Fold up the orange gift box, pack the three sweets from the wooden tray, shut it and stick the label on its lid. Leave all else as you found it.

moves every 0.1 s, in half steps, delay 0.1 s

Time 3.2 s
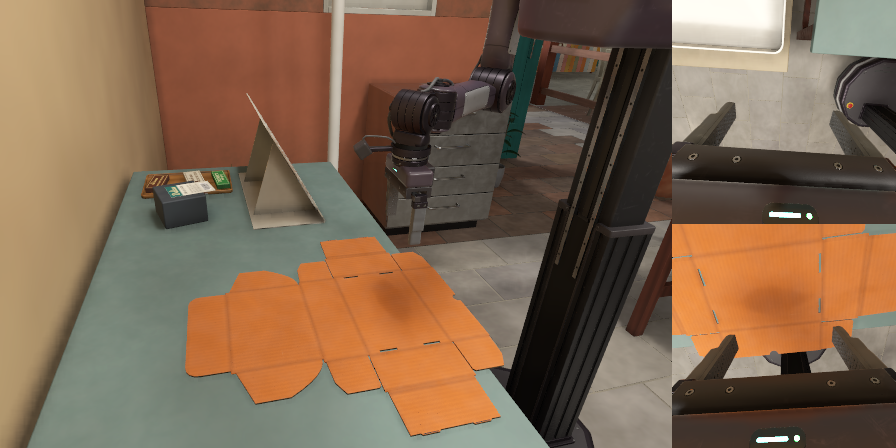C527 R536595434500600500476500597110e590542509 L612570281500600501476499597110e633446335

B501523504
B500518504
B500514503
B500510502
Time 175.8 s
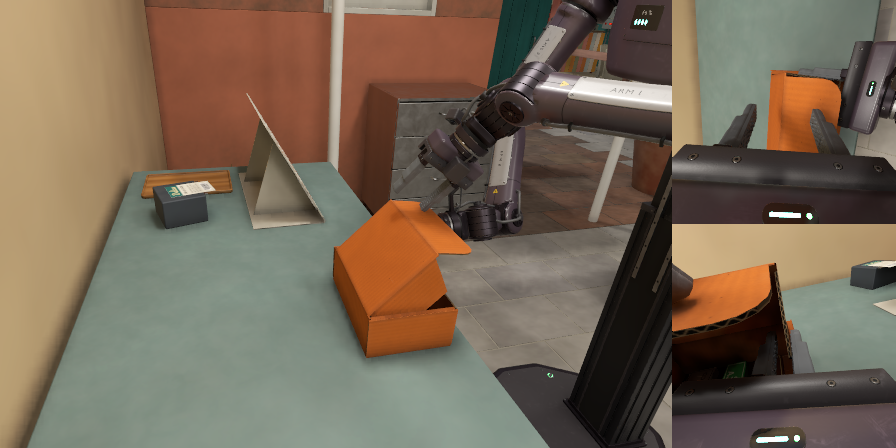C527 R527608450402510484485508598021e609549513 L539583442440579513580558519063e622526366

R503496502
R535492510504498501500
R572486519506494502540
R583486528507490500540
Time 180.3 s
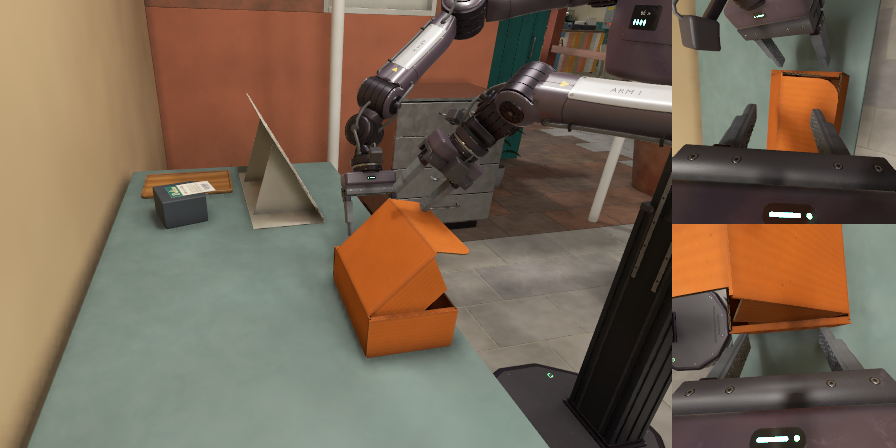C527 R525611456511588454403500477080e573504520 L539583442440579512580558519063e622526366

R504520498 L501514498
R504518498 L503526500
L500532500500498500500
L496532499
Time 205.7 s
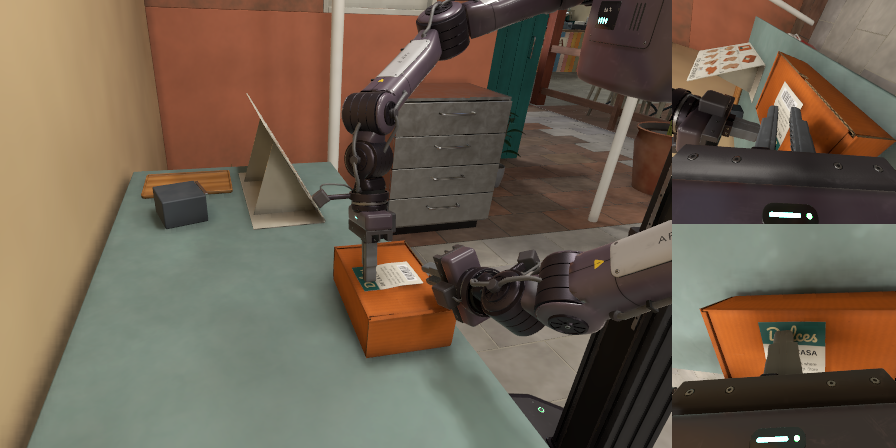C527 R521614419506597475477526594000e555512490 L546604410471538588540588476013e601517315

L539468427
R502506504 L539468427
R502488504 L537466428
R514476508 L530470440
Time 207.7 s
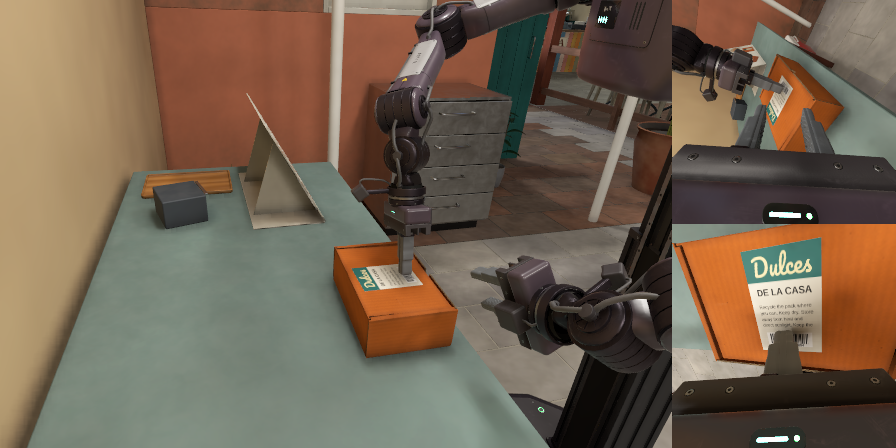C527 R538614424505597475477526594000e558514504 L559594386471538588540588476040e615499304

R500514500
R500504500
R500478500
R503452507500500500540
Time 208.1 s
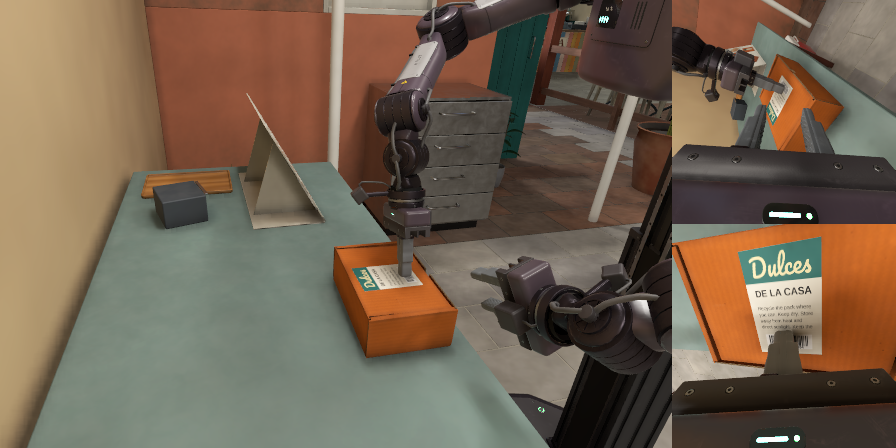C527 R538614424506597475477526594000e558514504 L559594386471538588540588476040e614499305

R509432526e493462537
R517428544
R518428557
R519432563 L503498502
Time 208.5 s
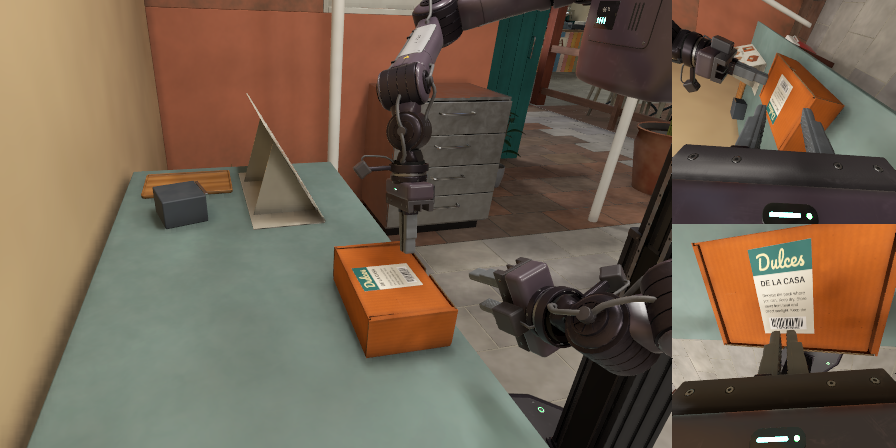C527 R539601429505597475477525594013e558507513 L558594386471538588541588476040e615499304

R518432564
R516444553
R510470527
hold
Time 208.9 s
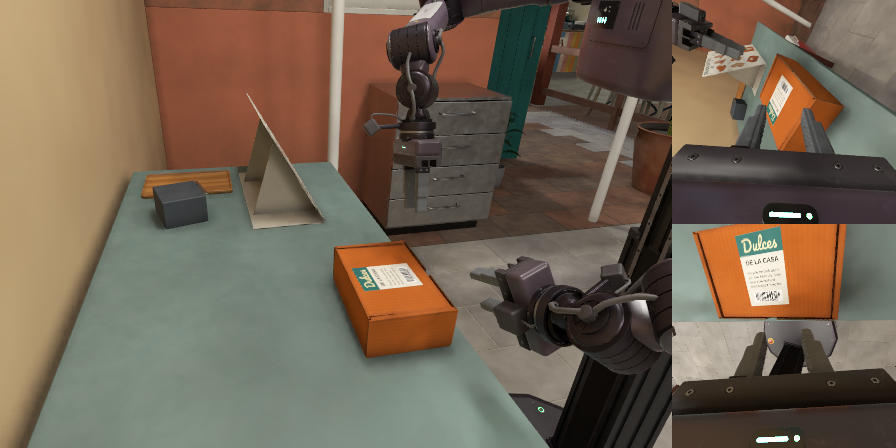C527 R542587442505597475477526594040e562500527 L559594386471538588540588476040e615499304

hold
hold
hold
R502500504
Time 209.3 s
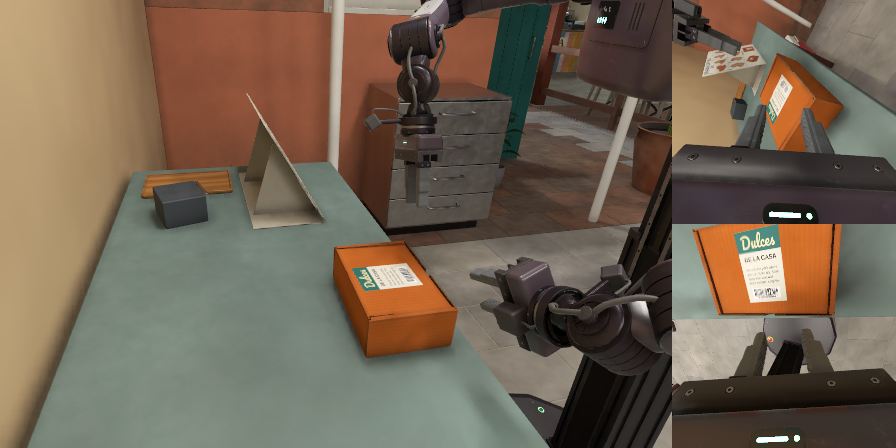C527 R543586443506597475477526594040e562500528 L558594386471538588541588476040e615499304

R504498505 L504498505
L504498505
hold
L503498502
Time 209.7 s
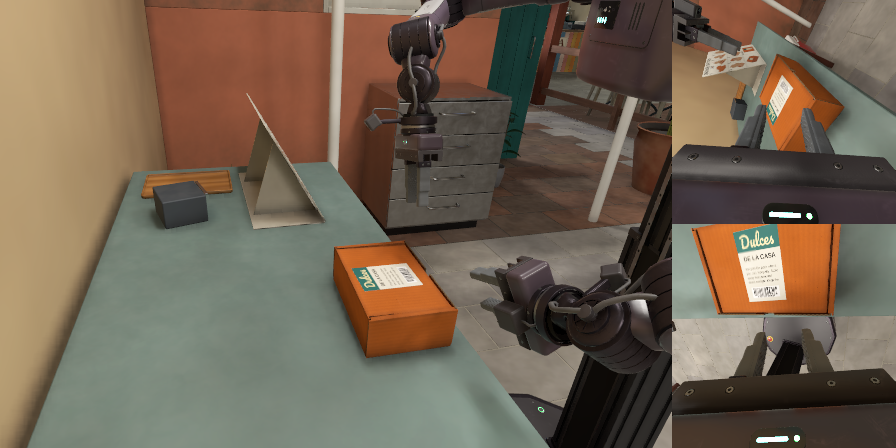C527 R543586443506597475477526594040e562500528 L559594386471538588541588476040e615499304

hold
hold
hold
hold
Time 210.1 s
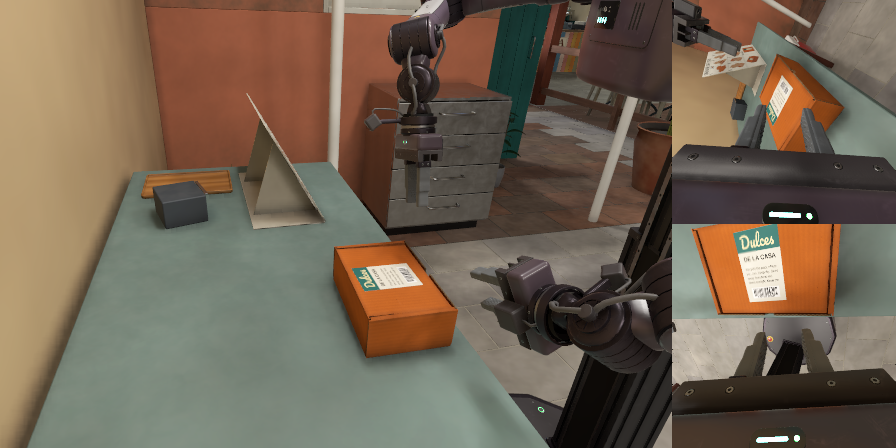C527 R543586443506597475477526594040e562500528 L559594386471538588541588476040e615499304

hold
hold
hold
hold
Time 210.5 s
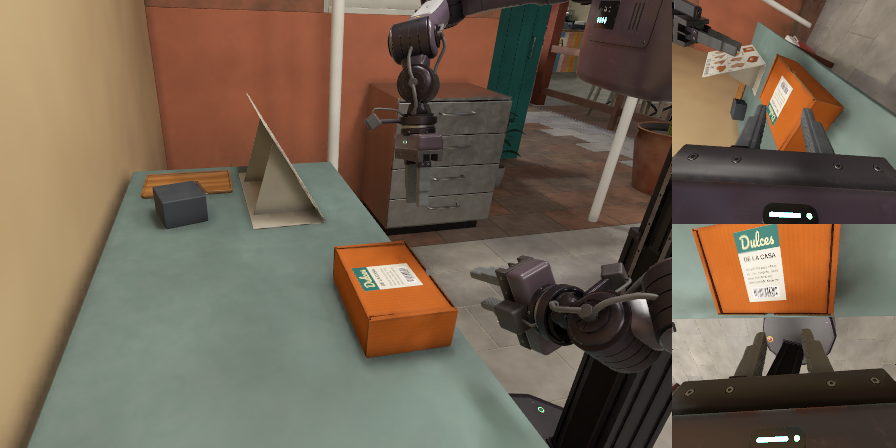C527 R543586443506597475477526594040e562500528 L559594386471538588541588476040e615499304

done
